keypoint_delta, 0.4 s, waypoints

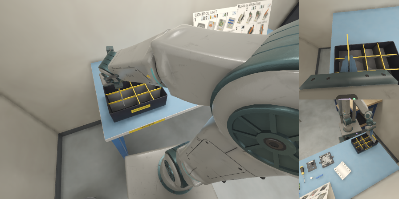R -155 397 423, -24 79 57, 92 0 39, 2. Camera 563, 0 78 62, 100 0 0

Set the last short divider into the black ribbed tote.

R498530505508503500499503497
